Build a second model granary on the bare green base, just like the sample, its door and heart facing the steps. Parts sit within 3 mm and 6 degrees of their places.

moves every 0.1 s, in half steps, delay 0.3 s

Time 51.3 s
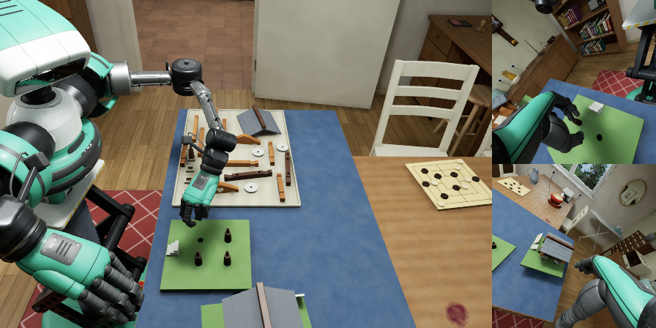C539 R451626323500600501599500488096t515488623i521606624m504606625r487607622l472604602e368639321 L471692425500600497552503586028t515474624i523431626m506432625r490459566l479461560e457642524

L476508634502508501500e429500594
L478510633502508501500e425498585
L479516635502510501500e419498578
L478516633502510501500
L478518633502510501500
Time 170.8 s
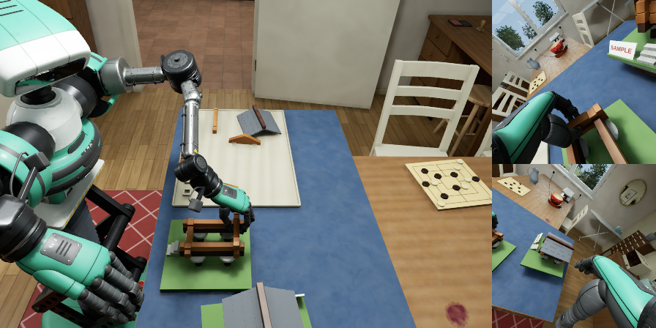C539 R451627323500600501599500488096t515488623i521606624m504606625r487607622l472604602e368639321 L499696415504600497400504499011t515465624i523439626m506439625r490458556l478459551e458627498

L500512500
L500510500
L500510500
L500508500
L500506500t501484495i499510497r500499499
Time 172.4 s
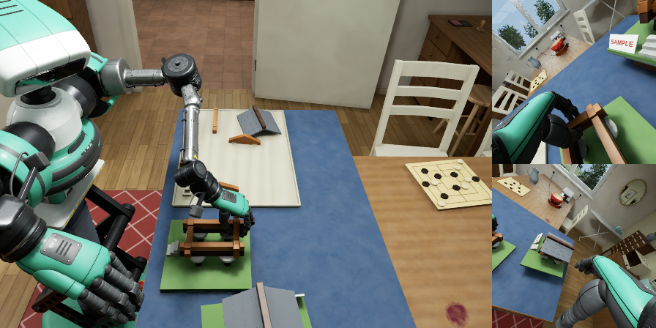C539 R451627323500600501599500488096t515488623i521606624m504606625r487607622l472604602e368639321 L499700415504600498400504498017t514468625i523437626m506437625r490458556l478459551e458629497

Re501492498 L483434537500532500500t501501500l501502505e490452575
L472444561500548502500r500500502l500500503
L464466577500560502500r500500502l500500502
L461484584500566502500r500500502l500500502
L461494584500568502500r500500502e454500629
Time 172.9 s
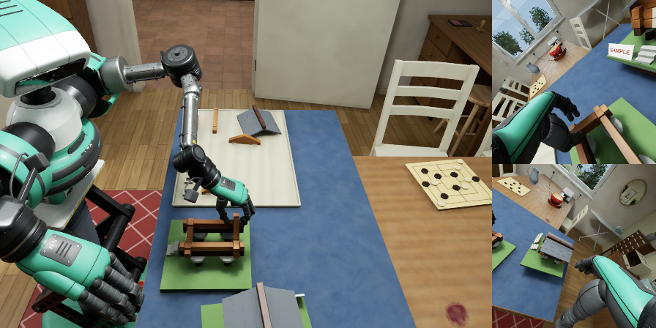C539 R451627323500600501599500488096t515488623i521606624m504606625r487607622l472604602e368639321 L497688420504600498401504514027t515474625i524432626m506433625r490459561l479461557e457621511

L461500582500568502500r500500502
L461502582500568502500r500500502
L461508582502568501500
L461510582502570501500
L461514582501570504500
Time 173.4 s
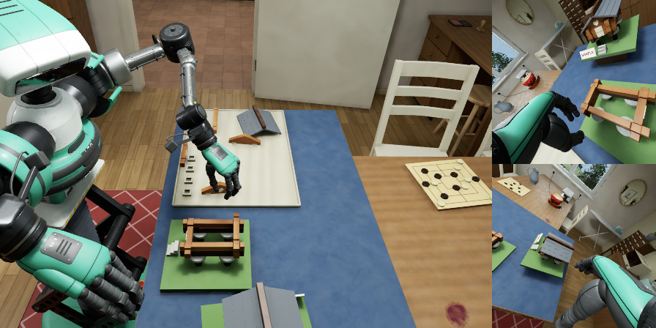C539 R451626324500600501599500488096t515488623i521606624m504606625r487607622l472604602e368639321 L488684440502600497422504562026t515474625i524432626m506433625r490459564l478461559e448621539

L461514582501568504500
L461516582500568502500
L461518582500568502500
L461520582500568502500
L461522582502568501500
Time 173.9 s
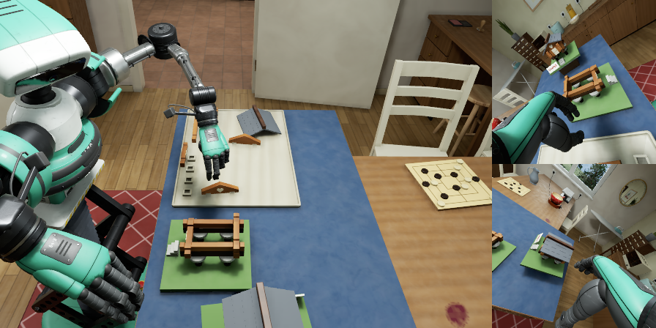C539 R451627324500600501599500488096t515488623i521606624m504606625r487607622l472604602e368639321 L477686461501600498472502596026t515474625i524432626m506433625r490459566l478461559e433630560

L461524584502568501500e479502514
L461524584503570503500e482500511
L463526582503570503500
L461528582502568501500
L461532582502568501500
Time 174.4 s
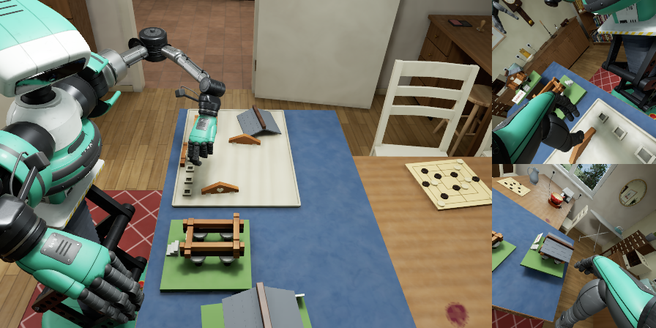C539 R451627324500600501599500488096t515488623i521606624m504606625r487607622l472604602e368639321 L466691485501600499538501593026t515474625i524432626m506433625r490459566l478461559e422636568

L461534584502568501500
L461538582502568501500
L461542582502566501500
L462548578502564501500
L467552572502558501500
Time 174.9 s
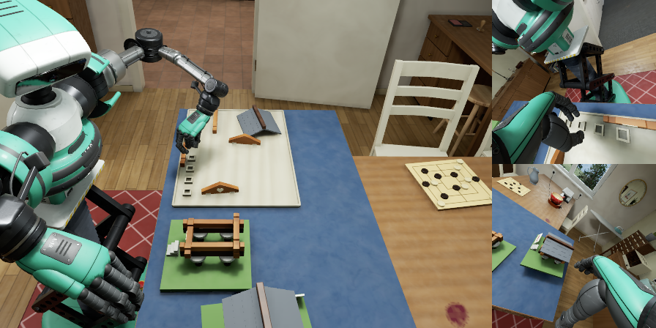C539 R451627323500600501599500488096t515488623i521606624m504606625r487607622l472604602e368639321 L456698507501600499584500554026t515474625i524432626m506433625r490459566l478461559e417639570

L475552556502544501500
L482550535502530501500
L490540519502516500500
L498528507
L500514502
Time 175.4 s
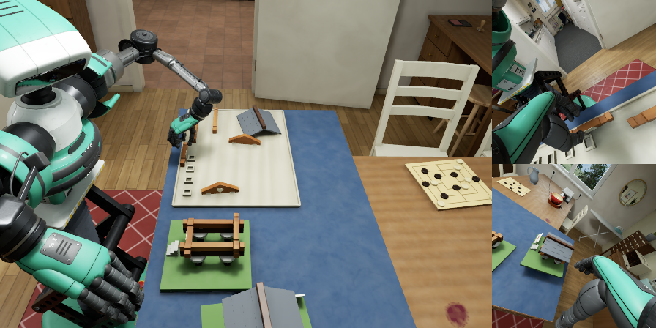C539 R451627324500600501599500488096t515488623i521606624m504606625r487607622l472604602e368639321 L449709523501600499599499510026t515474625i524432626m506433625r490459566l478461559e412641572

hold
hold
L498516499
L500530498499500502500
L500532500
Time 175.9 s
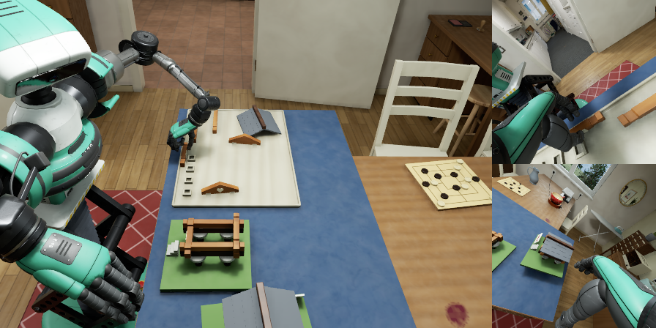C539 R451627323500600501599500488096t515488623i521606624m504606625r487607622l472604602e368639321 L448714526501600500600499503026t515474625i524432626m506433625r490459566l478461559e412642572

L500526500t500496500i500504500m500503500e509498496
L500518500t500494500i500506500m500505500e504492499
Lt500494500i500506500
L500506500t500494500i500501500m501500500
Lt500495498i500503499m500502499
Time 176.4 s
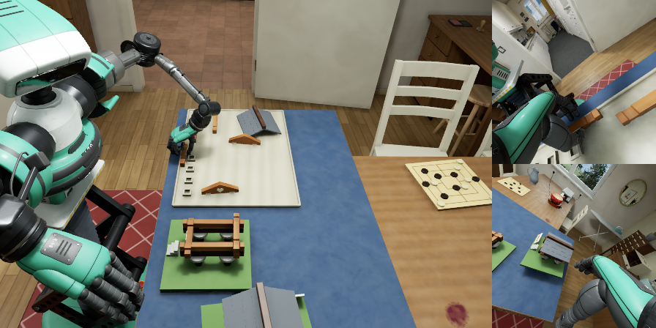C539 R451627323500600501599500488096t515488623i521606624m504606625r487607622l472604602e368639321 L447720525500600499600500503025t515473625i524433626m506433625r490459566l478461559e414643571

Lt501488496i499506498m500505498r500500498l501500498
L500502500t501483494i499510497m499509497r500500497
L500488500t501483495i498510497m499509497l501500497
L500474500t501483495i499510497r500500497
L498474500m500508497r500500497l501500498
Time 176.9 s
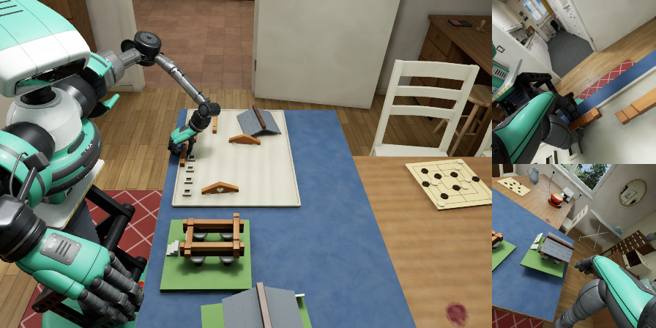C539 R451627323500600501599500488096t515488623i521606624m504606625r487607622l472604602e368639321 L448721525500600500600500503019t515469624i524436626m506436625r490459565l479461558e415642571

L498482500i499508498l500500498
L500492500t501485495r500500497l500500498
Ll500500498
Lt502484495r500499497l500499498
hold
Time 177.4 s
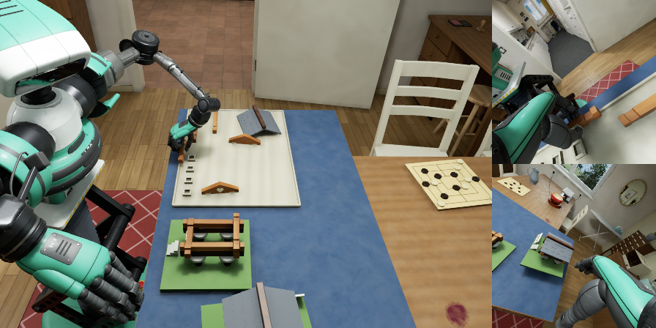C539 R451627323500600501599500488096t515488623i521606624m504606625r487607622l472604602e368639321 L447715525500600499600500503012t515466624i524440625m506439625r490460561l479460555e413641572

L501498498
L506482490500492500500r500499498l500499499
L512464481500482500500
L521456460500466502500
L530456441499450504500r499499499l500499499
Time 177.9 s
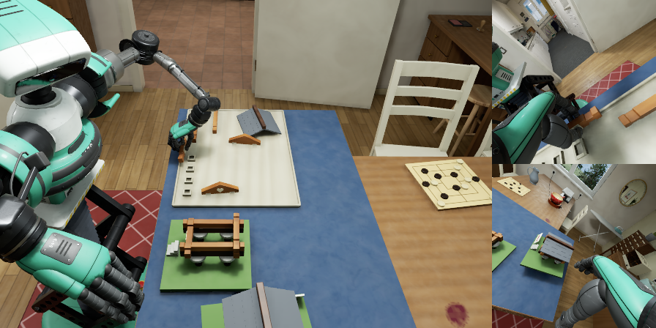C539 R451627323500600501599500488096t515488623i521606624m504606625r487607622l472604602e368639321 L448715525500600500600500503012t515466624i523440625m506439625r490459558l479460552e413641572

L536462431499440504500
L535468427499438502500
L535474425499436502500
L532478424496436501500
L528482425496436501500
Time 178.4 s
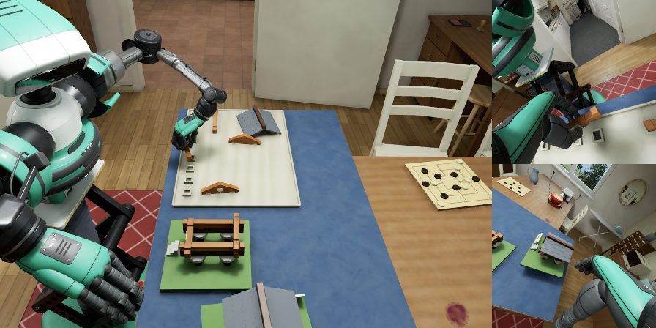C539 R451627323500600501599500488096t515488623i521606624m504606625r487607622l472604602e368639321 L454704514498600500593502537012t515466624i523440625m506439625r490457556l478458551e417640570

L526484423496434501500e502488500
L526486423496434501500
L523486422496436499500
L520488423494436500500
L518490423494434500500
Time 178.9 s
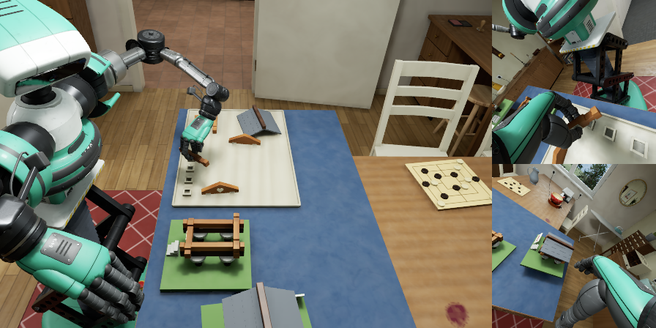C539 R451627324500600501599500488096t515488623i521606624m504606625r487607622l472604602e368639321 L462697491497600496552505585012t515466624i523440625m506439625r490457556l478458551e421638568

L515492422496434499500
L513494420497436497500
L511494423497438497500
L510494427495442497500e533476477
L507496430495444497500e542478469
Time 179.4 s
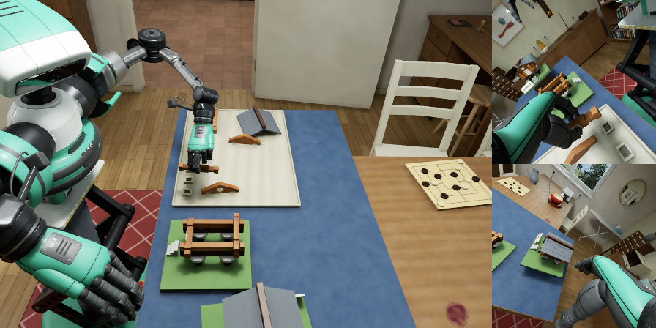C539 R451626324500600501599500488096t515488623i521606624m504606625r487607622l472604602e368639321 L467694471500600493496507600012t515466624i523440625m506439625r490457556l478458551e424637567

L505496429497444495500e552486460
L502498427497442495500e564494443
L503496421497438495500e577494421
L502498417497436495500e585496396
L501498413496434493500e585498373
